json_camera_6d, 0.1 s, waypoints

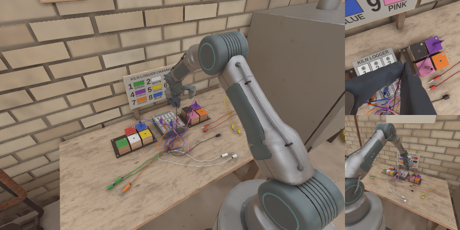R 31 -62 1027, 9 50 86, 99 8 -15, 1. Base. Camera 760, -3 -77 -64
{"arm": {"position": [0.031, -0.062, 1.027], "rotation": [0.145, -0.861, 0.488, 0.986, 0.082, -0.148], "gripper": 0.001}, "base": [0.000, 0.000, 0.000]}

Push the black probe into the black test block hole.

{"arm": {"position": [0.039, -0.123, 0.990], "rotation": [0.176, -0.857, 0.484, 0.979, 0.103, -0.174], "gripper": 0.000}, "base": [0.001, -0.001, 0.000]}
